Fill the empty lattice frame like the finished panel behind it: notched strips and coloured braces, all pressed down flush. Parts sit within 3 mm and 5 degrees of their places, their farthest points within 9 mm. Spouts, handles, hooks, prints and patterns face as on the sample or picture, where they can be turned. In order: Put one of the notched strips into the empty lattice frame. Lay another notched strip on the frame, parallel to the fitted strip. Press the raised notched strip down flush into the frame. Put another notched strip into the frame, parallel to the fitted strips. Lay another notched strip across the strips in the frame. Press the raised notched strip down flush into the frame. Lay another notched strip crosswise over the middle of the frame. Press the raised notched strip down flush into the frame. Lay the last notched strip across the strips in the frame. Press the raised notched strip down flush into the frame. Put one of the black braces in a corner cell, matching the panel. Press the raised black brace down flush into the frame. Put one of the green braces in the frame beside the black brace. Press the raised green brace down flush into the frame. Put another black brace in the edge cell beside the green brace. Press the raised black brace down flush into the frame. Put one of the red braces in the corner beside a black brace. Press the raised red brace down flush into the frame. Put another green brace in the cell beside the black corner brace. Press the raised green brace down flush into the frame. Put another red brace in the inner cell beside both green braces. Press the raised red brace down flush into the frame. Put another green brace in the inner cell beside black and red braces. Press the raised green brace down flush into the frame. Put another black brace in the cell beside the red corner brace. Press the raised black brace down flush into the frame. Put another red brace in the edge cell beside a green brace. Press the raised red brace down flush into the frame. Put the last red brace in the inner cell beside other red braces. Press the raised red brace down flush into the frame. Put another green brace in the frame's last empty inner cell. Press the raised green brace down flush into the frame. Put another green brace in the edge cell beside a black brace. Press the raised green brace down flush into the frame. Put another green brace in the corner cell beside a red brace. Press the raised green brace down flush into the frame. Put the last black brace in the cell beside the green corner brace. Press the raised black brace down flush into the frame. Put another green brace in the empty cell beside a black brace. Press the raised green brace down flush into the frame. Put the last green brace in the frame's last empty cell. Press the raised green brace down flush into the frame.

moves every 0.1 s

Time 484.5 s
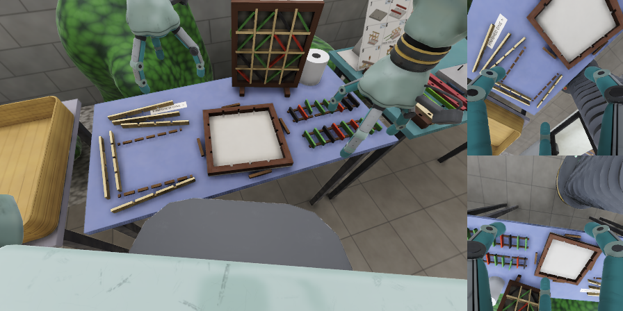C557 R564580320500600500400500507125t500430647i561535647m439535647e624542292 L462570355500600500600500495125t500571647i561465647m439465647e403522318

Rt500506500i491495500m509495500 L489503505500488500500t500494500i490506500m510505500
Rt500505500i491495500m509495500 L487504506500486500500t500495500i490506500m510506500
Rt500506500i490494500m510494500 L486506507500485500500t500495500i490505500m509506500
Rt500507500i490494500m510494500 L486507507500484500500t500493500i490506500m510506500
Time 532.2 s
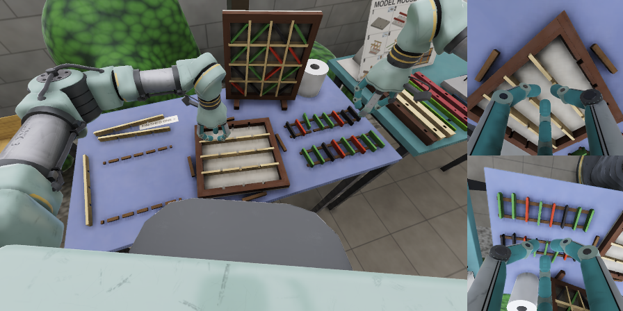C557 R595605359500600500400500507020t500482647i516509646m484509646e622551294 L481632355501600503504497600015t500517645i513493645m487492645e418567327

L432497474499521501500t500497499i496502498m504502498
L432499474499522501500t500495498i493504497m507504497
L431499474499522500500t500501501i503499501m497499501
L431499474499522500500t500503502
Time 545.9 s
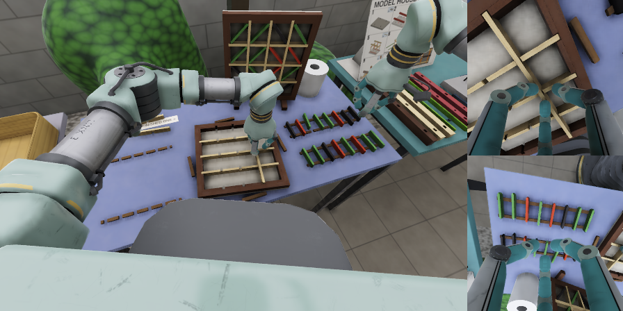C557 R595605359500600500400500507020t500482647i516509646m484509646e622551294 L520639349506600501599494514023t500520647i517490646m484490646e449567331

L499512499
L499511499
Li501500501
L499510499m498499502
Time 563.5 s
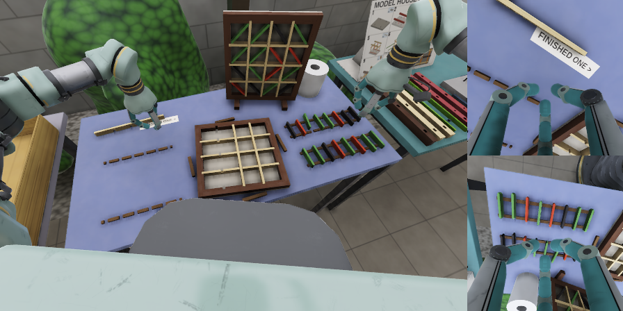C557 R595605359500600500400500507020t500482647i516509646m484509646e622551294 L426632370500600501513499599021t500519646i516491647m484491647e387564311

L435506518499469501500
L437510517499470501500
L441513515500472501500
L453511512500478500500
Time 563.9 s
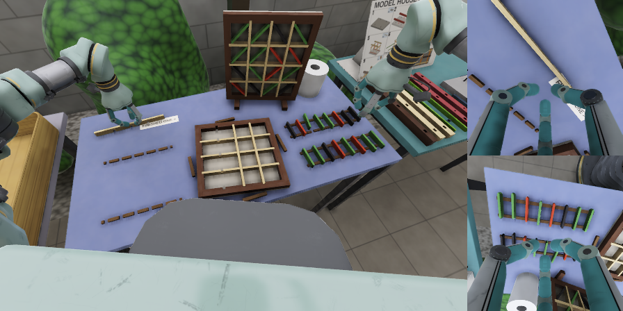C557 R595605359500600500400500507020t500482647i516509646m484509646e622551294 L405635376500600500479500598021t500519646i516491647m484491647e385565309

L467508508500485500500
L482503504500492500500
L492501501
hold
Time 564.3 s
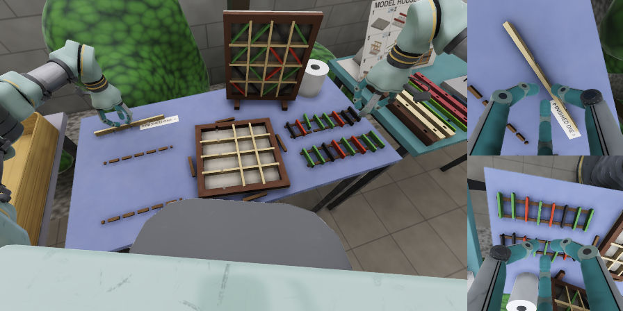C557 R595605359500600500400500507020t500482647i516509646m484509646e622551294 L396638379500600499466501594021t500519646i516491647m484491647e386566310

hold
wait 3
L502498498
hold
hold
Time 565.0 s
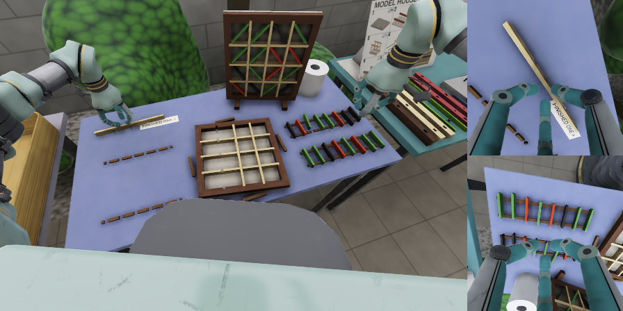C557 R595605359500600500400500507020t500482647i516509646m484509646e622551294 L396638379500600500466500594021t500519646i516491647m484491647e386566310

hold
L501503499501499500500
L501508499
L501513499
L501514499
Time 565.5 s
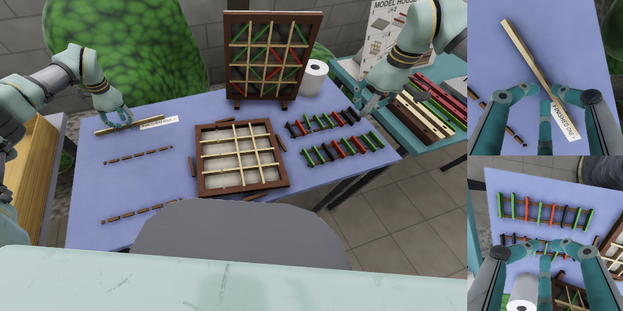C557 R595605359500600500400500507020t500482647i516509646m484509646e622551294 L397640379500600500465500594021t500519646i516491647m484491647e387567309

L501512499
L500509499
L500505499
hold
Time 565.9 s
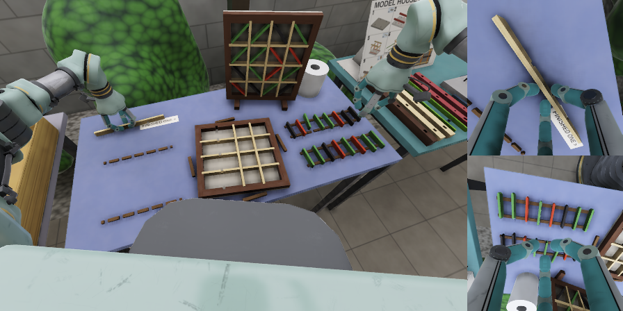C557 R595605359500600500400500507020t500482647i516509646m484509646e622551294 L397644379500600500465500594021t500519646i516491647m484491647e388569310

hold
Lt500497501i496502500m504502500
Lt500496501i495503500
Lt500496500m504502500
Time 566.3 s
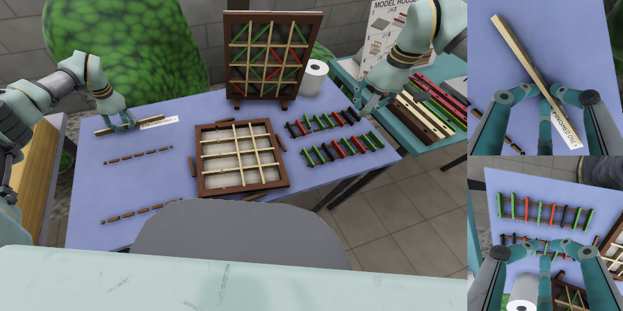C557 R595605359500600500400500507020t500482647i516509646m484509646e622551294 L397644379500600500465500594016t500517647i514492647m486492647e388569310

Lt500494500i495503500m505503500
Lt500494500i495503500
Lt500499500i497502500m505503500
Lt500501499i500500499m505504499
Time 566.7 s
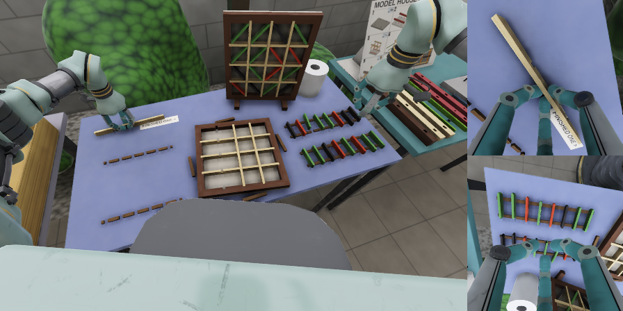C557 R595605359500600500400500507020t500482647i516509646m484509646e622551294 L397644379500600500465500594009t500514648i510493648m490493648e388569310

Lm506504499
Lt500492497i493505496m507505496
Lt500481491i480512487m517511487
Lt500473484i471518477m526517476
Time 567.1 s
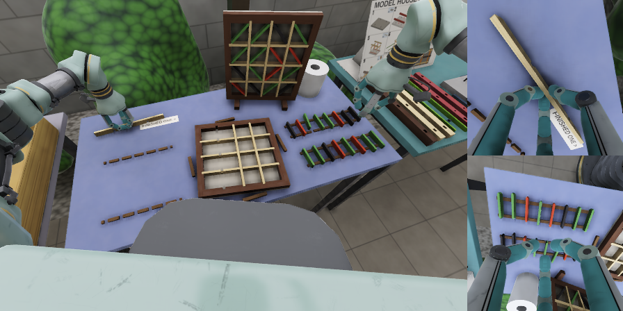C557 R595605359500600500400500507020t500482647i516509646m484509646e622551294 L397644379500600500465500594003t500513647i507495645m495495646e388569310

Lt500471481i470519474m529519472
Li471518474
Lt500473482
hold
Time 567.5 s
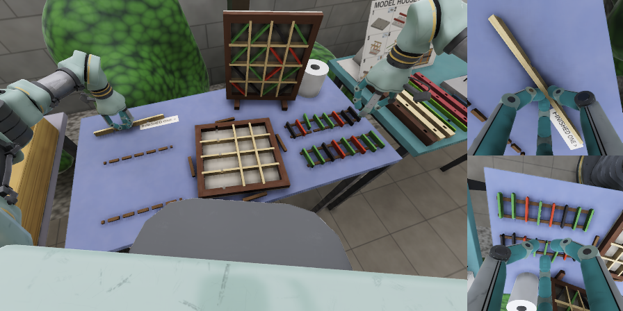C557 R595605359500600500400500507020t500482647i516509646m484509646e622551294 L397644379500600500465500594001t500512646i505495645m495495646e388569310

hold
L500492499
L501485498
L501474498
L504467497500502500500
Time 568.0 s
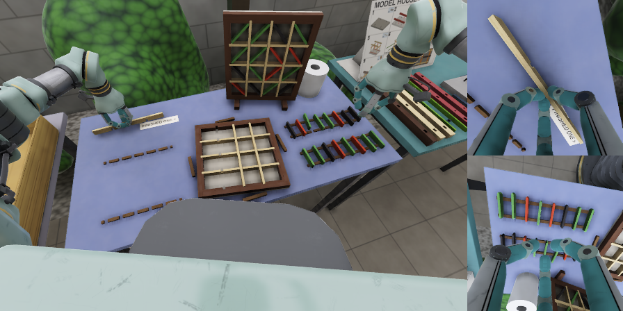C557 R595605359500600500400500507020t500482647i516509646m484509646e622551294 L397641379500600500465500594001t500512646i505495645m495495646e387568309

L515468494500508500500
L528474489500516500500
L545485483500526500500
L557492479501533500500
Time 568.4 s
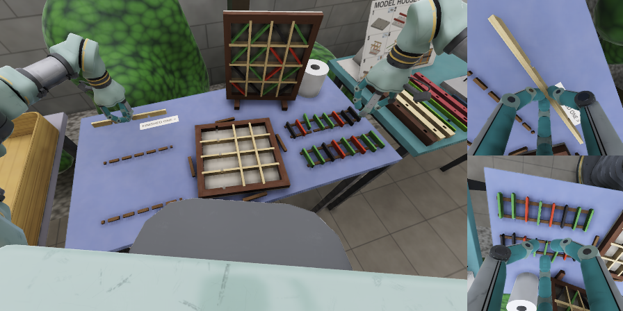C557 R595605359500600500400500507020t500482647i516509646m484509646e622551294 L404632376500600501478499598001t500512646i505495645m495495646e384563308

L566496476501538500500
L570498475501540500500
L571498474500541499500
L571499474500541499500
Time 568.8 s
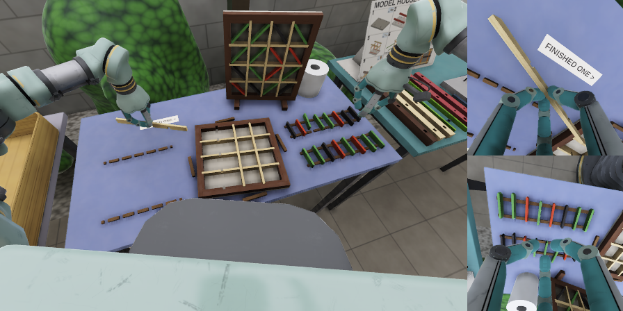C557 R595605359500600500400500507020t500482647i516509646m484509646e622551294 L426632369500600502522498598001t500512646i505495645m495495646e386562310

L570499474500541499500
L570499475500541499500
L570499475500541499500
L570499475500541499500
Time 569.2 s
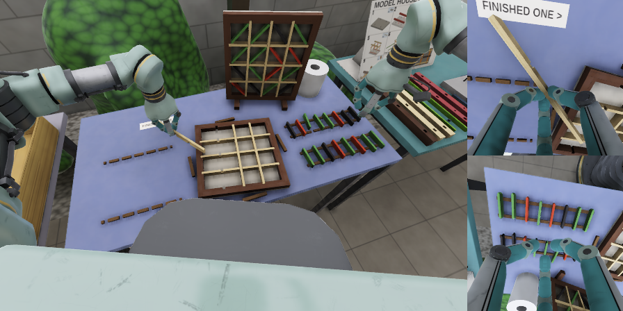C557 R595605359500600500400500507020t500482647i516509646m484509646e622551294 L449632361501600501564498577001t500512646i505495645m495495646e393562316

L570502474500540499500
L569505475500540499500e544507523
L567508476500539499500
L562510477500537499500
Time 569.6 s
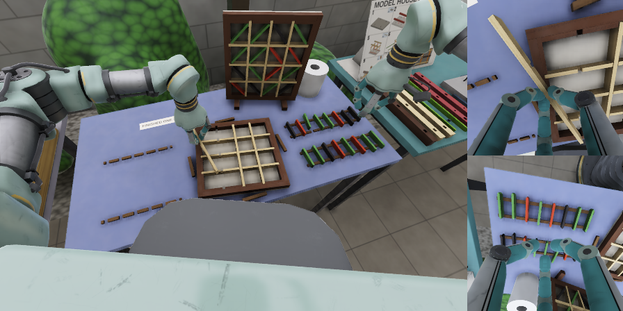C557 R595605359500600500400500507020t500482647i516509646m484509646e622551294 L471633353502600500591498541001t500512646i505495645m495495646e407564323

L550509481500529499500
L535506486500521499500
L519502492
L507500496500505499500
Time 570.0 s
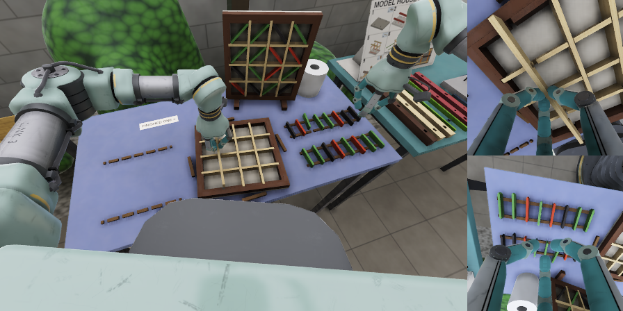C557 R595605359500600500400500507020t500482647i516509646m484509646e622551294 L485636348503600500599497514001t500512646i505495645m495495646e417565327

hold
L499499499
hold
hold
hold
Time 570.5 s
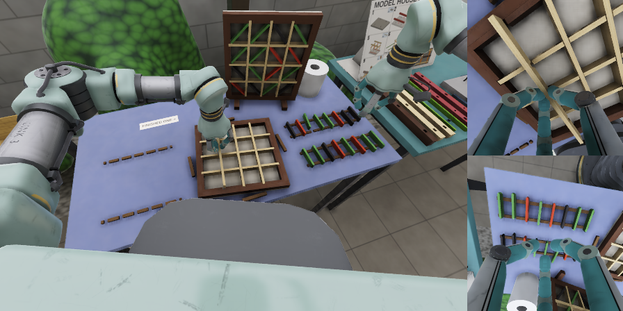C557 R595605359500600500400500507020t500482647i516509646m484509646e622551294 L486636348504600499599496513001t500512646i505495645m495495646e417565327

L499499499
L498499499
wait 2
L498501499500501500500
L497504500500502501500
